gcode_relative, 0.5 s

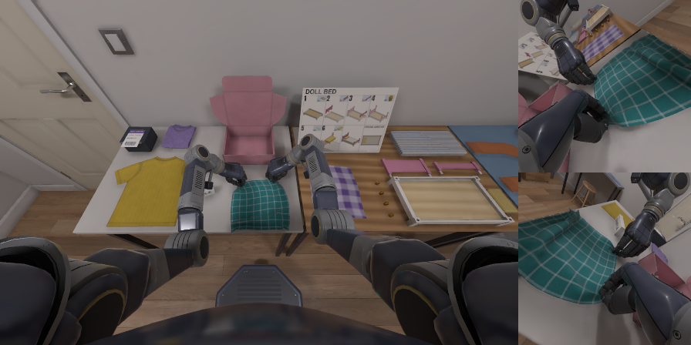R 524 -76 794, 0 3 -100, -9 100 3, 0, tips 12 49 120, 18 55 125, 3 57 124, -13 52 122, -28 53 109. L 502 96 795, 0 -3 -100, -17 99 -3, 0, tips 14 -50 119, 19 -60 125, 4 -54 123, -12 -53 122, -27 -55 109. Base. Head 0 56. Camera 104 0 1486, 56 0 -83, 0 -100 0

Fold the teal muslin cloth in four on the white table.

T1 G91 G1 X-7.7 Y-0.5 Z29.9 A-0.4 B0.1 C-0.5 S0.0
T2 G91 G1 X-6.9 Y-1.0 Z28.3 A-0.1 B0.2 C-0.5 S0.0
T2 M100 (index) -0.6 1.5 -0.3
T2 M100 (little) -0.3 1.6 0.0
